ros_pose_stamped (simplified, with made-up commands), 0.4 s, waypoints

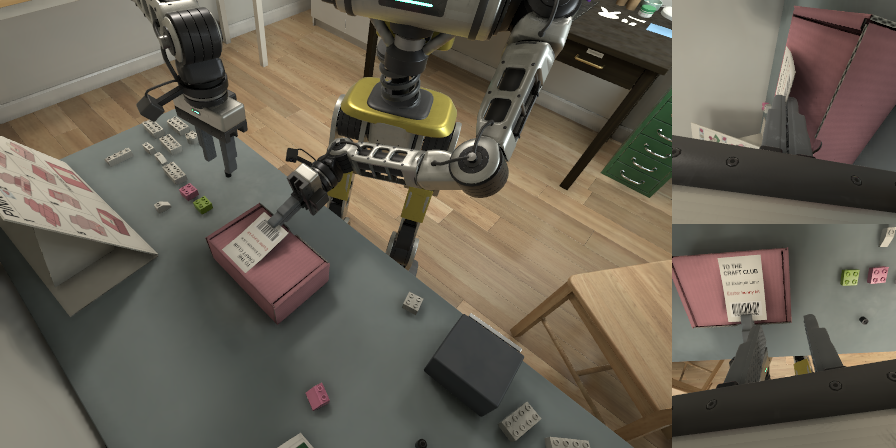R 424 -236 249, 4 -1 -100, -27 -96 -1, 40. L 414 -148 100, 88 -39 -28, -25 12 -96, 0. Base. Camera 825 97 699, -59 -17 -79, -33 94 5
right_pose: {position: {x: 0.4243, y: -0.2361, z: 0.2493}, orientation: {x: 0.990, y: -0.137, z: 0.022, w: 0.000}}
right_gripper: {position: 0.0403}
left_pose: {position: {x: 0.4145, y: -0.1475, z: 0.1002}, orientation: {x: -0.433, y: 0.671, z: -0.504, w: 0.329}}
left_gripper: {position: 0.0001}
base: {forward: 0.0000, left: 0.0000, turn_left: 0.000}

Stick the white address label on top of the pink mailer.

right_pose: {position: {x: 0.4630, y: -0.2220, z: 0.1888}, orientation: {x: 0.978, y: -0.211, z: 0.003, w: 0.001}}
right_gripper: {position: 0.0400}
left_pose: {position: {x: 0.4141, y: -0.1476, z: 0.0961}, orientation: {x: -0.430, y: 0.673, z: -0.505, w: 0.326}}
left_gripper: {position: 0.0002}
